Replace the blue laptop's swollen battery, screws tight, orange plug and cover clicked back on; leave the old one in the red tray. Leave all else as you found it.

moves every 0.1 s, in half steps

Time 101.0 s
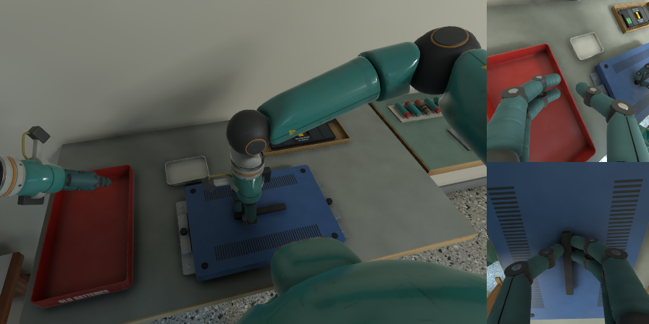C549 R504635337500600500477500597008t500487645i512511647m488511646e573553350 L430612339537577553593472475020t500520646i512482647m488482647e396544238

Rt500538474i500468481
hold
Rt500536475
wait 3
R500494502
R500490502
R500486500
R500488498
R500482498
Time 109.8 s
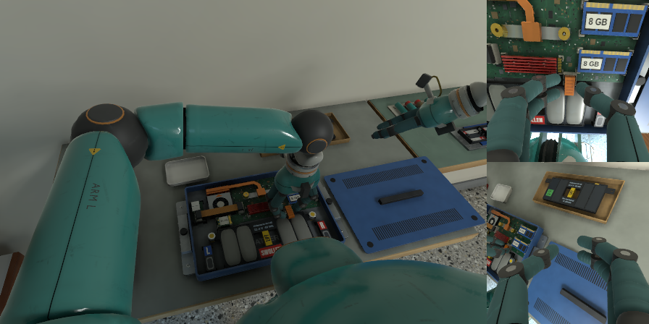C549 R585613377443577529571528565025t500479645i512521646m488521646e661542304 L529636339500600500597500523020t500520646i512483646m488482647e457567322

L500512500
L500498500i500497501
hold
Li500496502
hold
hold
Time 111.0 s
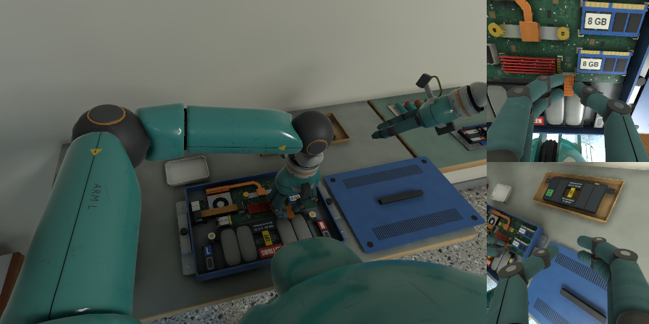C549 R585613377443577529571528565025t500479645i512521646m488521646e661542304 L529637339500600500597500523011t500516646i512488647m488488647e457567322

Li500501500m500505500
Lt500494499i500503499m500502499
Lt500478490i500515493m500513493
L500498500t500465479i500525486m500524486
L498492500t500464476i500529483m500527484
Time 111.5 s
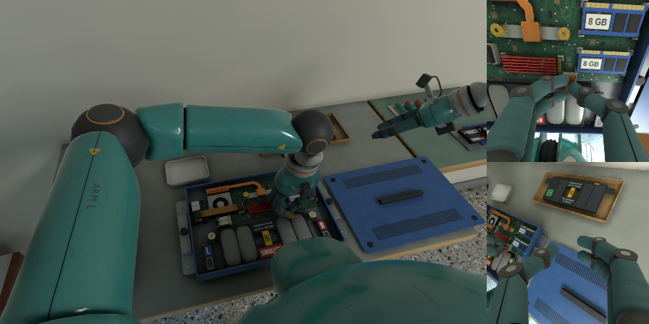C549 R585613377443577529571528565025t500479645i512521646m488521646e661542304 L529636339500600500597500523000t500509643i512493645m488493644e457567322

L500488500t500472482i500523487m500522488
L500480500t500472480m500522487
L500468500t500471480i500524486m500523487
L499464498t500470479m500523486
L500468500
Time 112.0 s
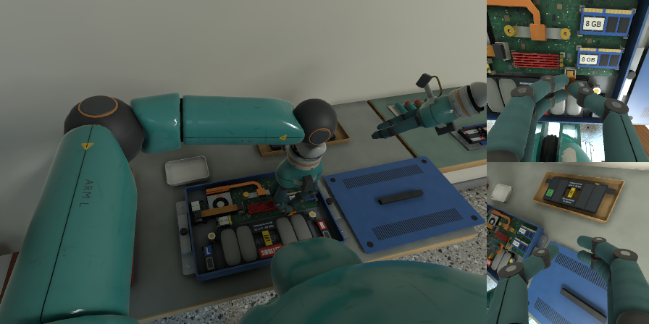C549 R585613377443577529571528565025t500479645i512521646m488521646e661542304 L529629339500600500597500523000t500509643i512493645m488493645e457564322

L501480502t500469478i500525484m500524485
hold
hold
L477498511
L452496527
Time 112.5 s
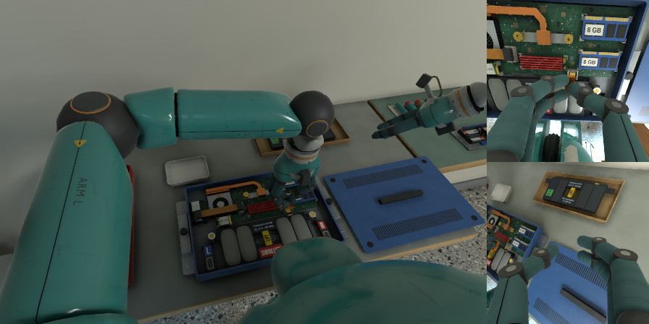C549 R586613377443577529571528565025t500479645i512521646m488521646e661542304 L526628341500600500597500523000t500509643i512493645m488493645e455562321

L428494540
L417492545
L410494548500498500500
L409496550
L411498550500496500500
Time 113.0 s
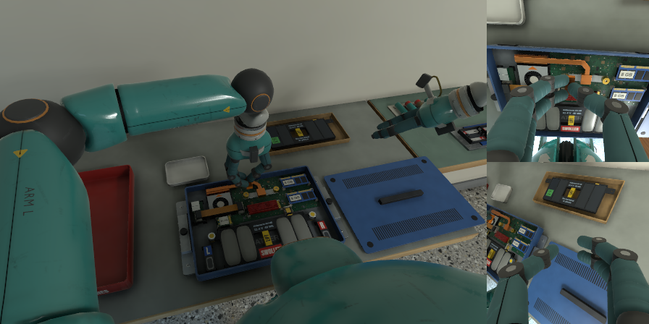C549 R585613377443577529571528565025t500479645i512521646m488521646e661542304 L503626354500600500597500524000t500509643i512493645m488493645e440561316

L411498550
L409500550500496500500
L409500550501496502500
L409500552501496502500
L412502548500496500500
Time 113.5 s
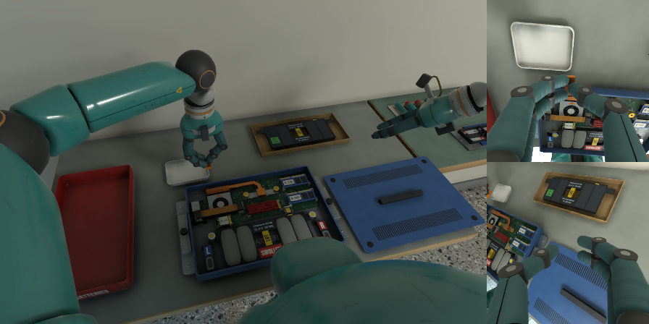C549 R585613377443577529571528565025t500479645i512521646m488521646e661542304 L478626368500600500596500528000t500509643i512493645m488493645e431561311

L419508544500496500500
L435516537
L459530523
L483536510
L495524503
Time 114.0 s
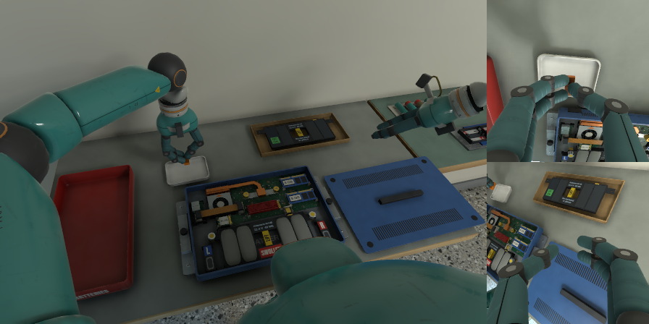C549 R585613377443577529571528565025t500479645i512521646m488521646e661542304 L466633375500600500596500529000t500508643i512493645m488493645e429564310

L500508500502498500500
hold
hold
Lt500470479i500524485m500523486
L500504498500502500500t500475484i500520489m500519489
L500508498500504500500t500480488i500516491m500515492
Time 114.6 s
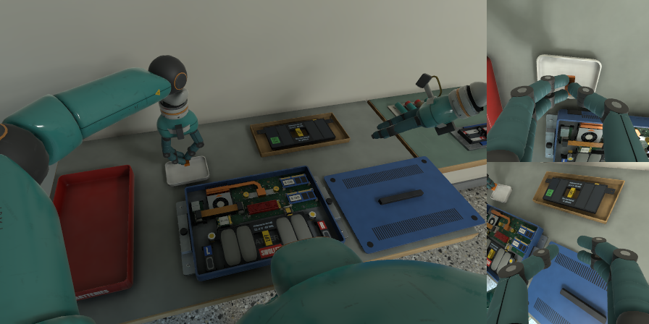C549 R585613377443577529571528565025t500479645i512521646m488521646e661542304 L466633375500600500596500529000t500509643i512493645m488493645e429565309

L501512496t500483490i500514493m500513493
L501512496500502500500t500485492i500512494m500511495
L500510498500504500500t500486493i500511495m500510495
L500510498t500488494i500510495m500509496
L501512496500502500500t500489494i500509495m500508496
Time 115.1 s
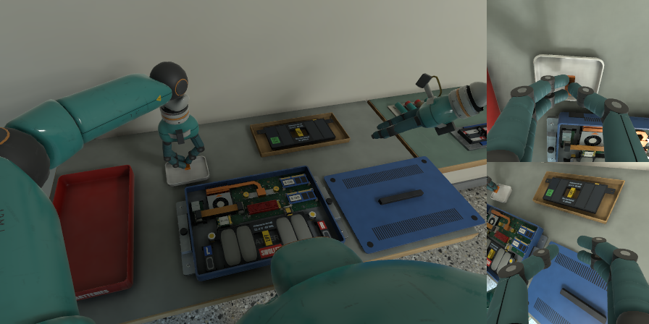C549 R585613377443577529571528565025t500479645i512521646m488521646e661542304 L466636374500600501596500527000t500509643i512494645m488493645e429566309

L499512496500502500500t500489495i500508496
L498510500t500490495m500507497
L500510500500502500500
L502512500
L500512500
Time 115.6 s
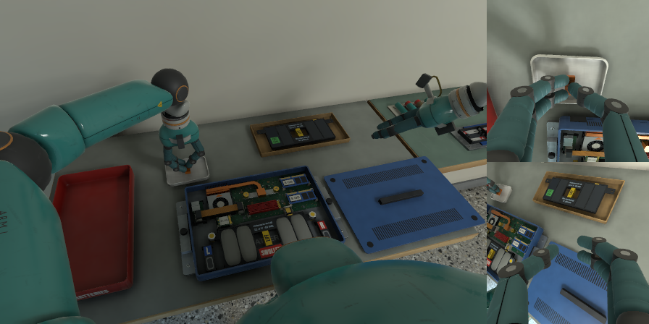C549 R585613377443577529571528565025t500479645i512521646m488521646e661542304 L466639373500600500597500525000t500509643i512494645m488493645e429568309

L500510500
L500510500i500507497
L500512500
hold
L500500500
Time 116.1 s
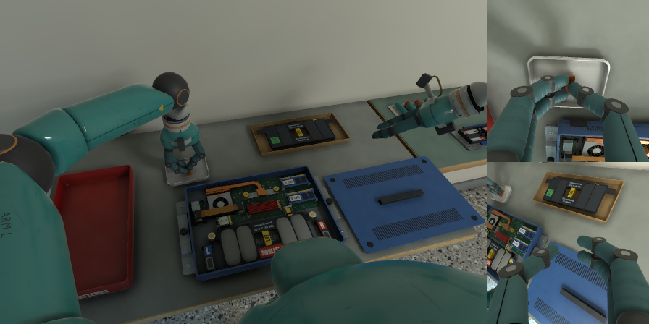C549 R585613377443577529571528565025t500479645i512521646m488521646e661542304 L466641373500600501597500525000t500509643i512493645m488493645e429569309

hold
hold
hold
hold
hold
R483504485495504495500t500501500 L499496498t500492496i500506497m500505497
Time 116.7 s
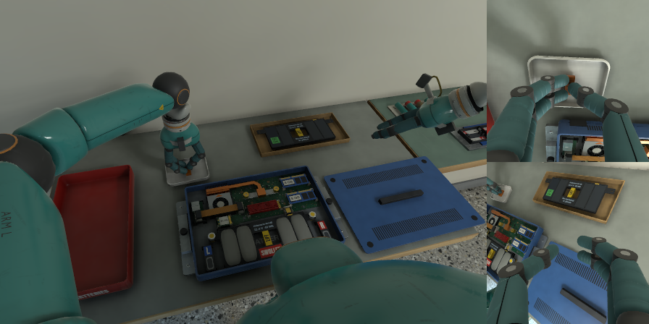C549 R585613377443577529571528565025t500479645i512521646m488521646e661542304 L466641373500600500597500525000t500509643i512493645m488493645e429569309

R465508469489508487500t500508498i500494499m500495499 L499492498t500499499i500500499m500499499
R448512454486512482500t500503500i500497500m500498500 L500488500t500507501i500492501m500491501
R439514446483516477500t500508498i500494499m500494499 L500480500t500511502i500488501m500489502
R434516442481516477500t500515494i500488496m500488496 L503458495i500489502
R435516445481518477500t500497501i500501501m500500501 L509440482i500494501
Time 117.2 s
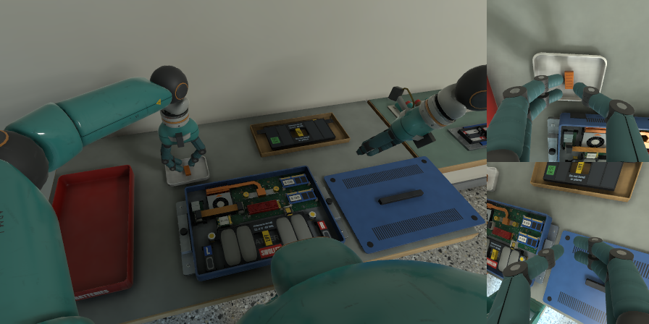C549 R572616365460589523582523552008t500489643i512513645m488514645e656542314 L466636373500600501597500525016t500517645i512484646m488484646e428566309

R435516445481518477500 L521450450t500502501
R434516442481518477500e425500585 L532472421
R434518442479518476500t500496501 L538484406498500500500
R433516444481516477500i500501500 L538486404
R435518445481516477500 L540486405498502500500
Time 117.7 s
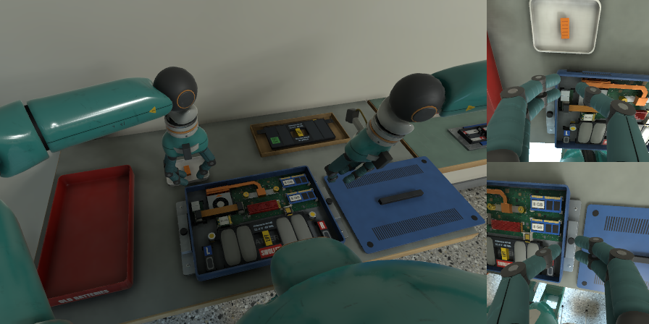C549 R554621349484598512593511535019t500481645i512517647m488517647e635543336 L474627353500600501597500525020t500519646i512482646m488482646e419560302

R437520445481516477500 L540486405
R449530456484514482500 L538486406
R463538468489510487500e428518532 L537488408
R480544481493506494500e456520518 L534504422
R492540492497502497500 L525520442498502500500
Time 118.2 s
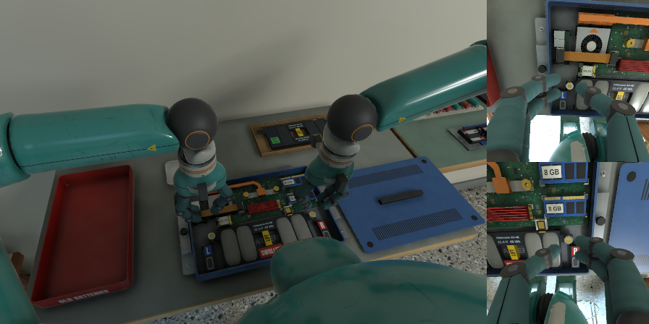C549 R542630339500600501597500524019t500481645i512517647m488517647e613548348 L484624328499600501597500524020t500519646i512482646m488482646e416558298

R499526498498500500500 L515536465
L506538485
R500500500 L503524497
L500508500
hold
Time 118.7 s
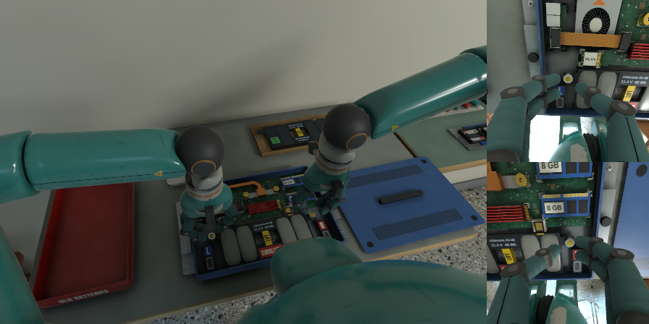C549 R542633338500600500597500524019t500481645i512517647m488517647e612550348 L486631323500600500597500523020t500519646i512482646m488482646e416563299

hold
R500502502500548500500 L500500502500546500500e502490500
R501502502500596500500 L501502504500594500500
R501502502498612500500 L501502504500612500500
R502502500498612500500 L500502500498612500500
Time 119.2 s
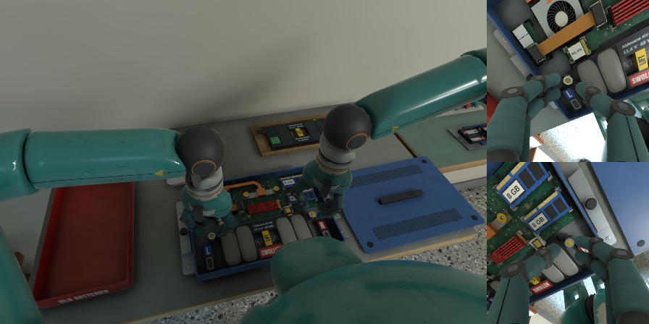C549 R542633339500600500591500459019t500481645i512517647m488517647e612551348 L486632324500600500591500459020t500519646i512482646m488482646e416561299

R501502502498612500500e500500500 L499500498498612500500
R501502502500612500500 L499500498500614500500
R502500500500612500500 L498502500500614500500e500490500
R502500500498614500500 L498502500500612500500
R502502500498614500500 L498502500500612500500
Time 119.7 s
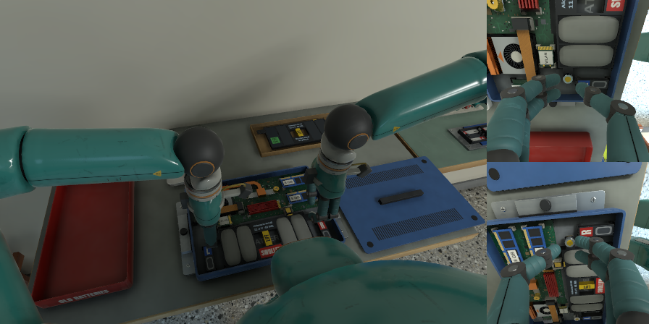C549 R543634339500600500508500400019t500481645i512517647m488517647e613552348 L486632324500600501508501400020t500519646i512482646m488482646e416560299

R502504500499604498500e500502502 L498502500498606500500
R500502500500564500500 L498500500498566500500
R500500500500524500500 L500500502500524500500
hold
hold
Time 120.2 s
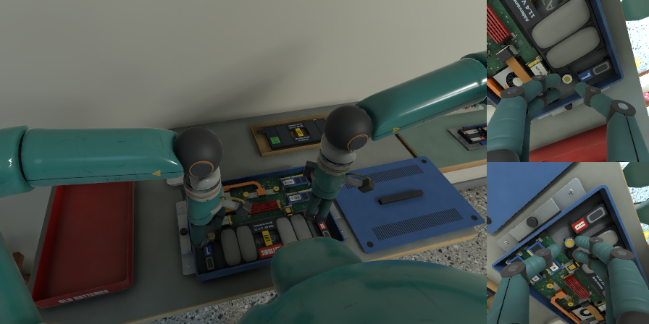C549 R543634339500600500469500405019t500481645i512517647m488517647e613552348 L486632324500600500468500405020t500519646i512482646m488482646e416559299

R500512500 L500512498t500499500
R500522498 L503522497i500501500
R500524498 L503524497
R500518500 L500518500
R498510500
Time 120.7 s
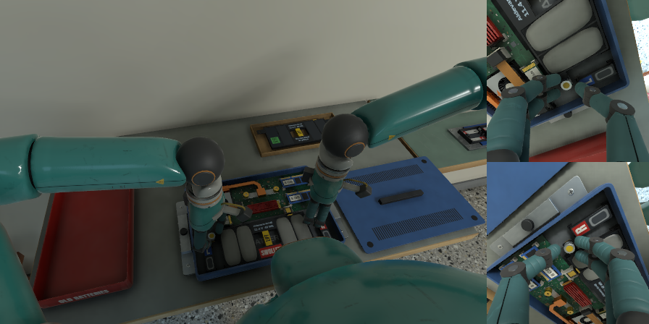C549 R543638339500600500469500405019t500481645i512517646m488517647e613555349 L486637323500600500468500405019t500519645i512483646m488482646e417562299

L500502500
R500506502
hold
Rt500504500i500498501m500496500 Lt500496500i500503500m500503500
R500502502t500505500i500497501m500495500 L500498502t500495500i500504500m500504500
Rm500495500 L500496502t500495500i500504500m500504500
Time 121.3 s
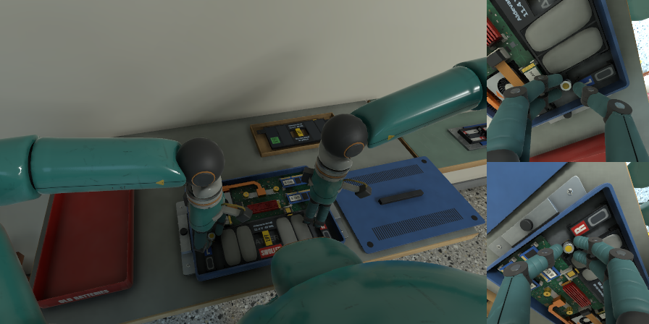C549 R543638338500600499469499405013t500485645i512515646m488514647e612555349 L486637323500600500468500405012t500515646i512485646m488485646e417563299

R501502502t500505500i500496501m500495500 L500496502t500495500i500504500m500504500
R501502502t500499500i500496500m500495500 Lt500495500i500504500m500504500
Rt500499500i500495500m500495500 Lt500495500i500504500m500504500
Ri500495500m500499500 Lt500499500i500504500m500504500
Ri500495500 Lt500501499i500505500m500504500
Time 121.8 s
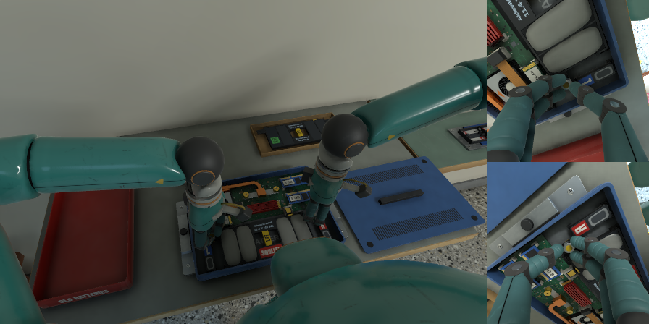C549 R543638339500600500469500405008t500485646i512511647m488510647e613555349 L486636323500600500468500405004t500511646i512490647m488491646e416562299

Rt500501500i500500499m500498499 Li500499500m500504500
Rt500506498i500497498m500494498 L500500500i500499500m500504501
R500502502500494500500t500510496i500493497m500490496 L500500500500494500500t500497499i500503499m500501499
R500500502500462500500t500513494i500491496m500488495 L500500500500460500500t500494498i500506498m500502498
R500500500502426500500t500511495 L502502499500426500500t500493498i500506498m500503498e500502500
R500500500502410500500i500490496 L502502500500410500500t500496498m500502499
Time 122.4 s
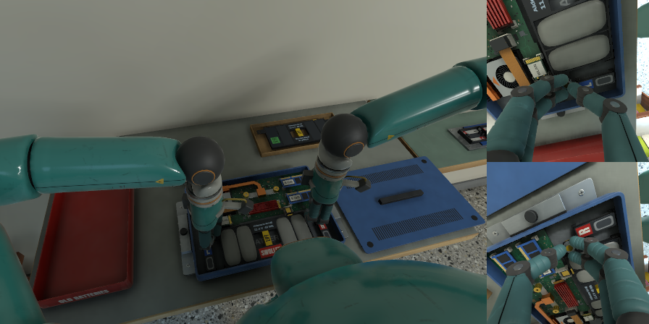C549 R543638339500600500497500400001t500490644i512510645m488507646e612555349 L486636323500600500496500400000t500507644i512492646m488494646e417562299

R500502500500408500500t500505498i500495499m500494498e496490501 L500500500500408500500t500497499i500505498m500503499
R500504500500408500500t500501500i500496499m500496499 L500502500500408500500t500497499i500505498m500504498
R500504500502414500500t500501500m500496498 L500502500500414500500t500495498i500506498m500505498
R500504502502446500500i500495498m500495498 L500502500500446500500i500506497m500506497
R501504502500480500500 Lt500494497i500507497
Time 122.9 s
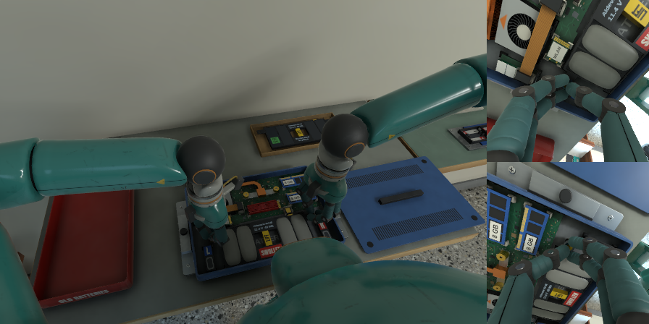C549 R542638338500600500566500425000t500494642i512509645m488505646e612553349 L486636324500600500565500424000t500506643i512494646m488494646e416565299

Rt500503499i500494497m500494497 Lt500493497m500507497
Li500508497
R500500500500500500500t500504498i500493497 Lt500492496i500508496
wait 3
Rm500494497
Rt500502499i500496498m500497498 Lt500495498i500505498m500504498
Rt500496502i500501500m500504500 Lt500503500i500498499m500498499
Rt500491503i500506501m500510501 Lt500509502i500492501m500492501
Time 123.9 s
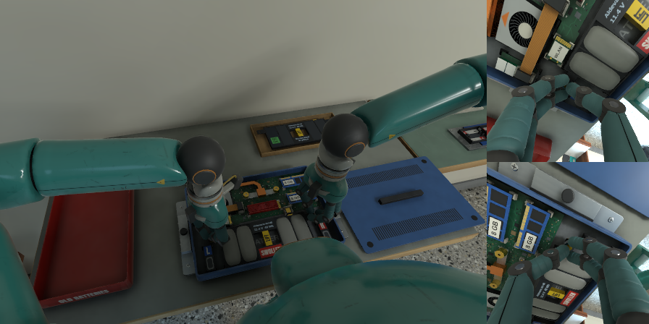C549 R542638338500600500567500426000t500493642i512509645m488506645e612553349 L486636324500600500566500425000t500506643i512493645m488493645e416565299

Rt500489504i500507502m500511502 Lt500511502i500491501m500491501
Rt500489504 L500500498t500512503
L500500500500500500500t500506501
Rt500499500i500501500m500501500 Lt500501500
R500500500 Lt500499500
R500502502
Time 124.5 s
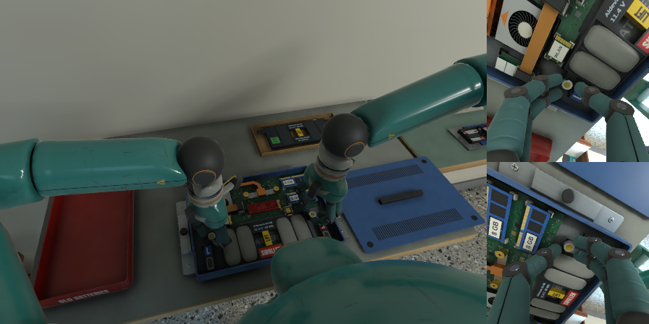C549 R542638338500600500567500426016t500483646i512515647m488515647e612553349 L486636323500600500566500425016t500517645i512485647m488485646e416565299

R500502502500502500500 L500498500
R502502500
hold
hold
hold
Rt500505500i500495500m500495500 Lt500495500i500506500m500505500
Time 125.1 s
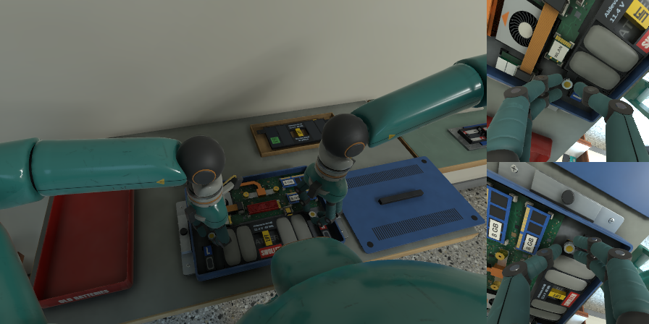C549 R543638339500600500567500426015t500483646i512515647m488515647e612553349 L486636323500600500566500425015t500517645i512485647m488485646e416565299

hold
Rt500505500i500495500m500495500 Lt500495500i500506500m500505500
Rt500505500i500494500 Lt500495500i500506500m500505500
Rt500500499i500494500m500500499 Lt500495500i500506500m500505500
Rt500502499i500498499m500497499 Lt500497500m500505500
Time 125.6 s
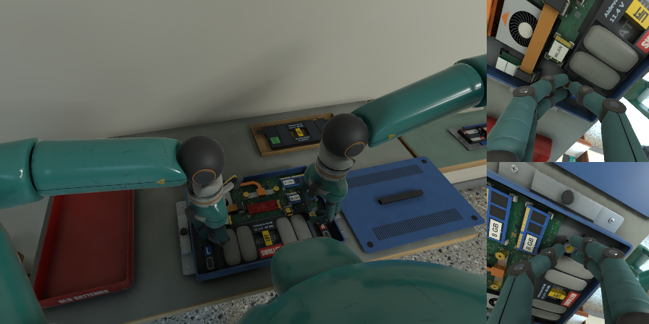C549 R543638339500600500567500426007t500487646i512509648m488512647e612553349 L486636323500600500566500425000t500509646i512493648m488492647e416565299

Rt500506498i500497498m500495498 Lt500498499i500503499m500501500
Rt500506498 Lt500494497i500506497m500504498
Lt500492497i500507497m500505498
Li500507497m500504498
hold
Rt500505498
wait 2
R498500500500484498500i500496499 L500502500500484500500
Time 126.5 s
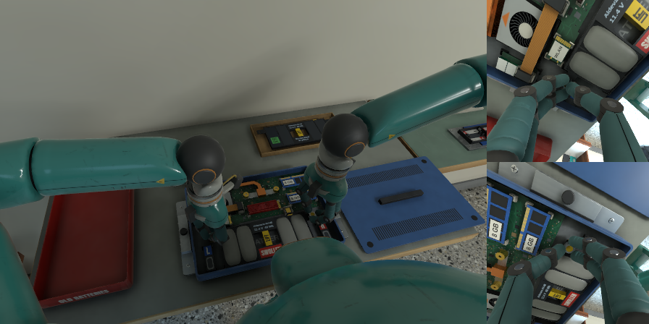C549 R543638339500600500567500426005t500488646i512509647m488511647e612553349 L486636324500600500566500425000t500506645i512494647m488494646e416565299

R498500500500442498500i500496498m500495499 L500502500500442500500
R499500498500408500500t500506498 L502502500500408500500
R499500498501396502500e498492500 L502502500500394500500
R500502498501394502500m500495498 L501502502500394500500
R500502498502392500500 L501502502500392500500
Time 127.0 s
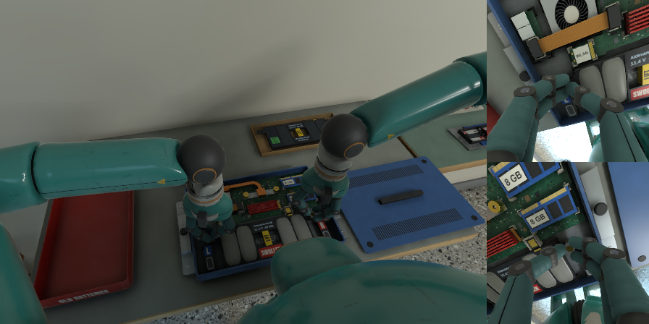C549 R542638338500600500600500495004t500489646i512509646m488511647e611552349 L486636324500600500600500494000t500506645i512494647m488494646e416567299

R500502498500394500500 L500502502500392500500e502506500
R500502498500394500500i500497499 L500502502500394500500
R502502499502392500500e496490499 L500502502502392500500
R502502499502392500500 L499502504502392500500
R502502499500394500500 L499502504500392500500
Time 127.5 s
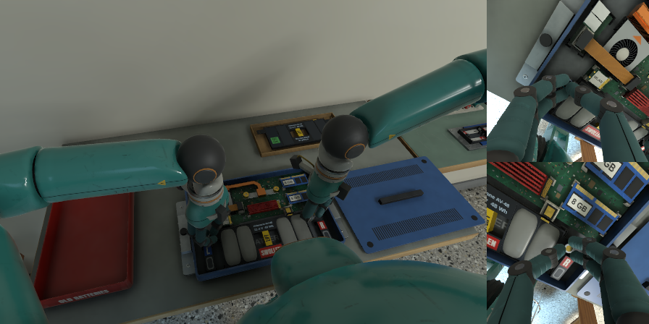C549 R542638338500600500558500582004t500489646i512509646m488510647e610550349 L486636324500600501559500581000t500506645i512494647m488494646e416570298

R502502500500394500500 L497502503500394500500
R502502500502392500500e498492500 L498502501500392500500
R502502500502394500500 L498502501500392500500
R501502502500394500500 L498502501500394500500e500506498
R503502503500392500500 L498502501500394500500
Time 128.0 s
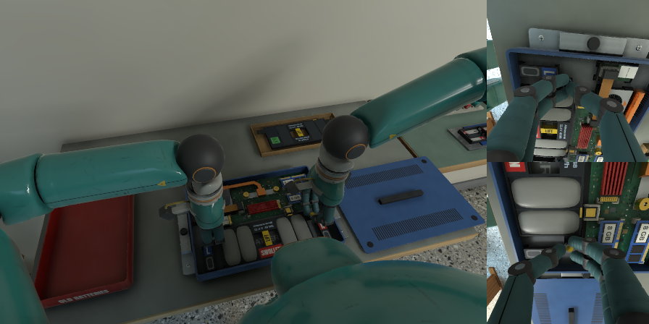C549 R543638338500600500463500593004t500489646i512509646m488510647e610549349 L486636324500600500464500593000t500506645i512494647m488494646e416573297

R501502502502394500500 L496502501500392500500
R501502502502394500500e498492500 L496502499500392500500
R501502504500392500500 L498502500500392502500
R501502504500392500500 L498502500500394502500
R500502502502410500500 L498502500500410500500
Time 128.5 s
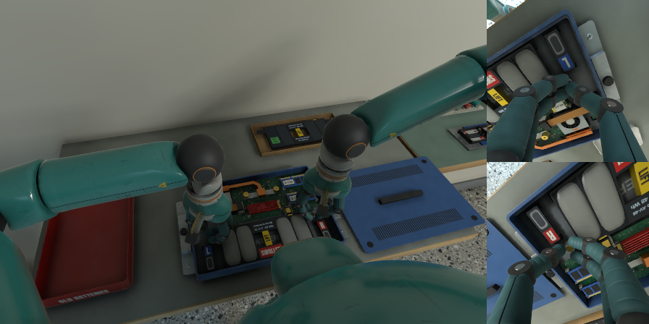C549 R543638338500600500402500518004t500489646i512509646m488510647e610548349 L486636324500600500402500519000t500505645i512493647m488494646e416577297

R500502502502452500500 L498502500500450500500
R500502502500486500500
hold
hold
Rt500503498i500498499m500498499 L498500500t500497498i500506497m500504498
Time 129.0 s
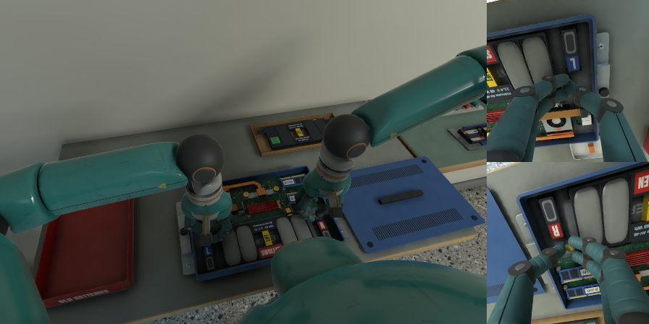C549 R543638338500600500400500496004t500489646i512509646m488510647e610548349 L486636324500600500400500497000t500505645i512493647m488494646e416578296

R500500502500508500500t500501500i500499500m500499500 L498500500500508500500t500502499i500500498m500499499
R498496500500548500500t500499500i500501500m500501500e500492500 L498496500500546500500t500509500i500493499m500492500
R498492500500588500500t500497500i500503500m500502500 L498492501500590500500t500513502i500490500m500489501e499476506
R498494500498606500500t500496500i500504500m500504500 L501492502500610500500t500511502i500490501m500489501e500476506
R500498500498610500500t500494500i500507500m500506500 L502498500500612500500t500506501m500494501e501484504
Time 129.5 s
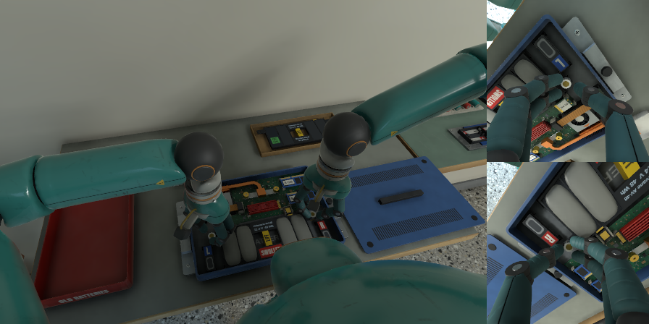C549 R543637338500600500418500557011t500485646i512512646m488513647e610547349 L486634324500600500419500559017t500517646i512484647m488483647e416574297

R500500500500610500500i500506500 L501500502500612500500i500498500m500498500
R499502498500608500500 L502502500500612500500
R498500500498608500500e498502500 L502500500500610500500
R498500500498608500500 L502500500500610500500
R498500500500610500500 L502500500500612500500
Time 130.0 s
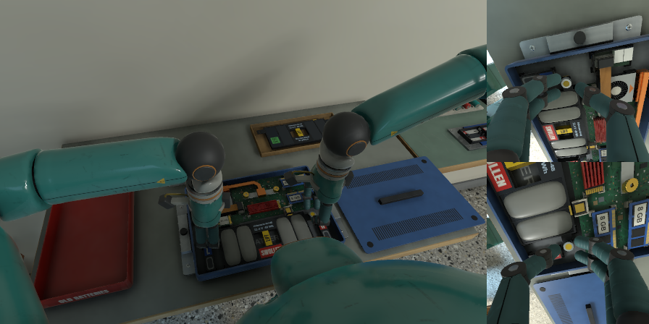C549 R543637338500600500506500600019t500481646i512517646m488517647e610548348 L486635324500600501511499599019t500519646i512483647m488483647e416571298

R498502500498610500500 L502500499498612500500
R498500501498610500500e498502501 L502500500498612500500
R498500501498610500500 L500500500500612500500
R500500500500610500500 L500500498500614500500e501484502
R500500502500608498500 L500500498500612500500
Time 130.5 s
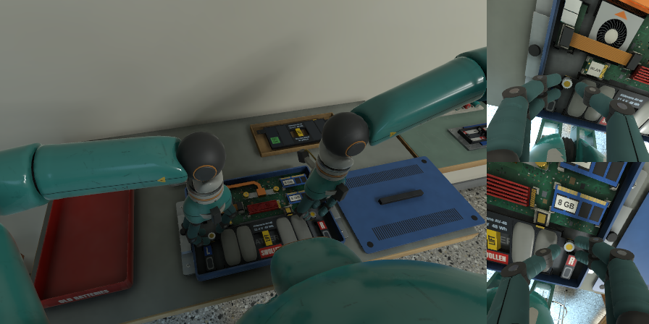C549 R542637338500600500589500546019t500481646i512517646m488517647e611550349 L486634324500600500592500539019t500519646i512483647m488483647e416568299

R500500502498608500500 L500500498500612500500
R500502502498610500500e502504500 L499502498500612500500
R500500502498610500500 L500500498500612500500
R500500502500608500500 L500500498500612500500
R502500500500608498500e502502500 L500500498498612500500
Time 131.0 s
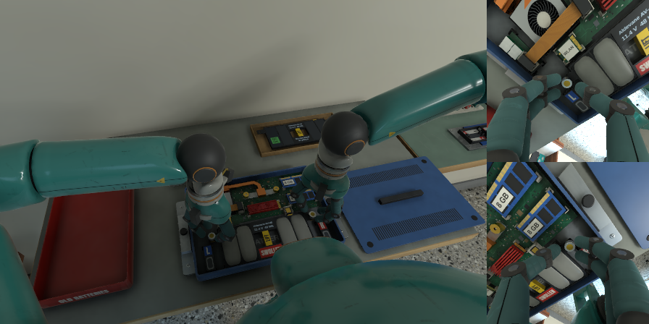C549 R542637339500600500585500448019t500481646i512517646m488517647e611551349 L486635323500600500579500439019t500519646i512483647m488483647e416566299

R502500500498610500500 L498500500500612500500
R502500500498610500500 L498500500500612500500
R502502500498610500500e502502500 L498502500500612500500e500486502
R501500502500608500500 L498506500500612500500
R502500500500608500500 L498508500500604500500
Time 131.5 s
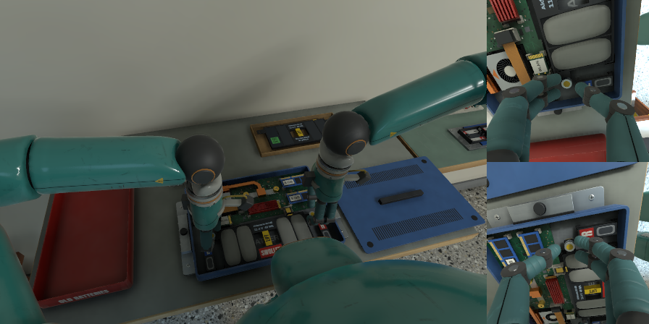C549 R543637339500600500499500400019t500481646i512517646m488517647e612552349 L486635323500600501487501401019t500519646i512483647m488483647e416563299

R502500499498610500500 L498506500498566500500
R502500500498610500500e500502500
R500506500498610500500
R500508498498602500500 L500500500500500500500
R500506498498564500500
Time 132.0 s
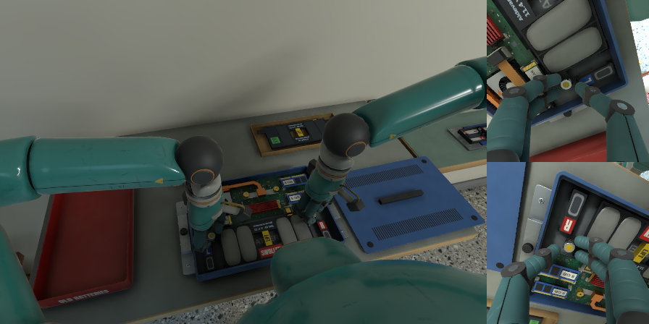C549 R543638338500600500417500444019t500481646i512517646m488517647e613554349 L486636323500600500468500405019t500519646i512483647m488483647e416563299

hold
hold
R500500500500500500500
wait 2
Lt500494500i500506500m500505500
hold
Lt500494500i500506500m500505500
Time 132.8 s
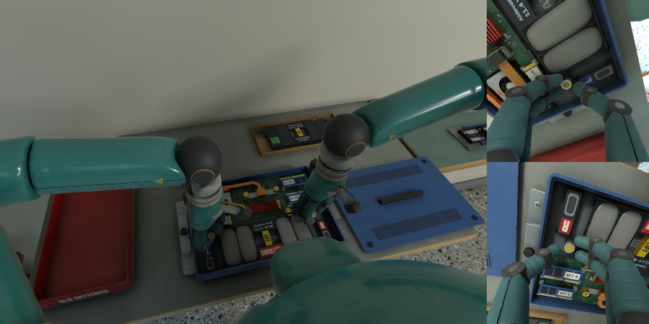C549 R543638338500600499415500447019t500481646i512517646m488517647e613555349 L486636323500600500468500405011t500515646i512487647m488486647e416563299

Lt500494500i500506500m500505500
Lt500494500i500506500m500505500
Lt500494500i500506500m500505500
Lt500500499m500506500
Lt500496498i500504498m500502499
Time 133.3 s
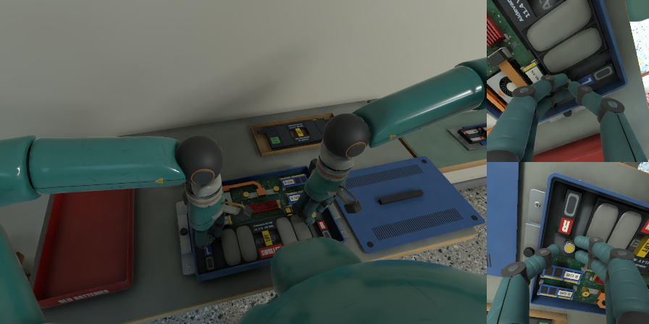C549 R543638338500600500415500447019t500481646i512517646m488517647e613555349 L486636323500600500468500405000t500509646i512492648m488492647e416563299

Lt500493497i500506497m500503498
Lt500492497i500506497m500504498
L500502500500480500500t500493497i500507497m500504498
L500502500500442500500t500494497m500505497
L500502500502416500500i500508496
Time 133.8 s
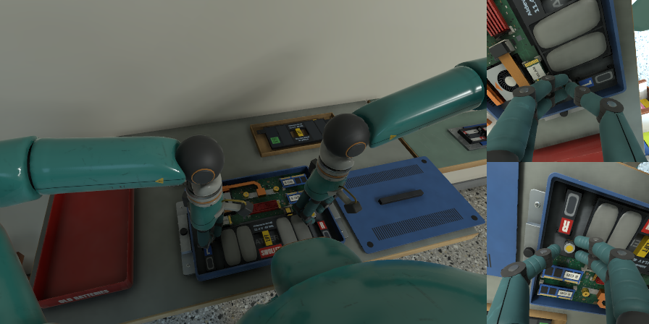C549 R543638338500600499415500447019t500481646i512517646m488517647e613555349 L486636323500600500487500401000t500505644i512492647m488493646e416564299

L500502500501408502500t500493497i500509496m500506497
L500502500500406500500t500492496m500507497e502504500
L500502500500406500500t500491496i500510495
L500502500500426500500
L500502500500464500500t500490495i500511495m500508496
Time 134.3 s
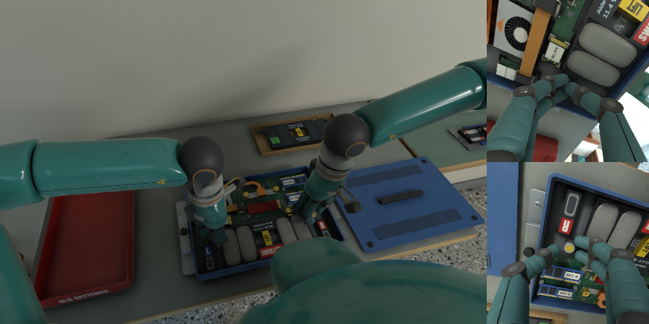C549 R543638339500600499415500447019t500481646i512517646m488517647e613555349 L486636323500600500563500422000t500505644i512492647m488493646e416566299

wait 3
Lt500495497i500507496m500504498
Lt500504500i500498499m500497500
Lt500511501i500493499m500492500
Lt500512502i500492500m500491501
Lt500513502
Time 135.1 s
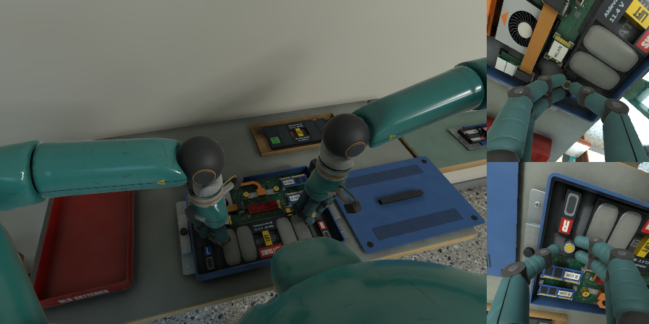C549 R543638338500600499415500447019t500481646i512517646m488517647e613555349 L486636323500600500566500425008t500513645i512488646m488487646e416566299

Lt500505501
Lt500501500
hold
Lt500499500
Lt500499500
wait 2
Rt500505500i500496500m500495500 Lt500495500i500505500m500505500
hold
Rt500505500i500496500m500495500 Lt500495500i500505500m500505500
